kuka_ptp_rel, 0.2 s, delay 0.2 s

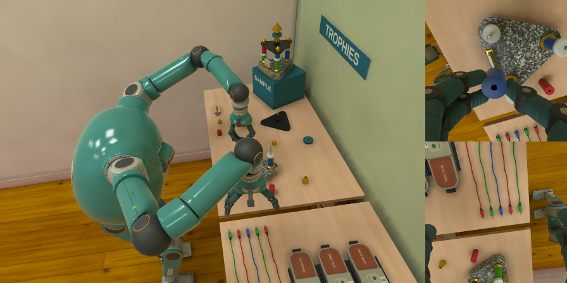R joints 113 99 -72 105 -70 101 42, 432 -382 307, 0 1 -100, -99 14 0, 126, tips 0 -75 146, 12 74 147, -12 74 147. L joints 127 44 -90 93 -70 81 46, 484 23 218, -1 1 -100, 90 -44 -1, 16, tips 0 17 145, 12 -18 147, -12 -15 145. Torso joints 426. Base. Camera 334 -902 1056, 2 75 -66, 99 -13 -11

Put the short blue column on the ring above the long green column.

L: PTP_REL {A1 0.48, A2 -5.49, A3 0.48, A4 -5.14, A5 0.25, A6 0.48, A7 0.57}
L: GRIP(2.0)
